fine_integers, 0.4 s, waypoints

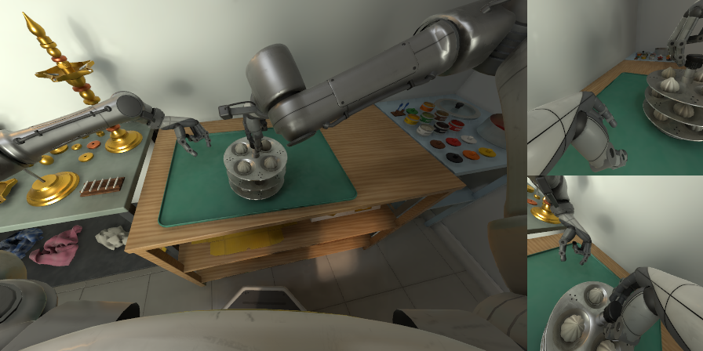R 523 36 210, 0 -1 -100, 96 29 0, 39, tips 14 23 134, 26 78 136, 7 78 135, -11 43 71. L 605 237 107, -30 -41 -86, -81 59 0, 28, tips 14 -20 134, 16 -81 135, 7 -47 80, -11 -43 71. Camera 132 3 536, 63 1 -78, 2 -100 0
52309,3636,21048,18645,25202,-173,3868,1407,2321,13417,2564,7792,13574,681,7827,13491,-1119,4318,7082,60463,23702,10726,12042,-23650,3231,2798,1359,-2014,13394,1620,-8127,13547,706,-4738,8022,-1083,-4306,7134

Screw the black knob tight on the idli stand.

52354,3468,21143,7182,30579,-159,3857,1417,2331,13419,2562,7786,13576,676,7757,13485,-1124,4311,7090,60445,23702,10732,12041,-23654,3222,2796,1397,-2056,13387,1616,-8080,13545,699,-4664,7965,-1085,-4305,7143
